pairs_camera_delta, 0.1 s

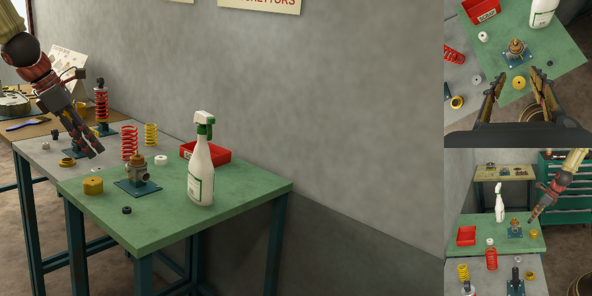R -333 -12 1098, 44 76 47, 30 37 -88, 59. Camera 539, 5 -93 -36

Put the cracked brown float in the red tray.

position x=+41 y=-23 z=+7 rotation rx=-0.7 ry=+1.9 rz=+0.6 grip=-5
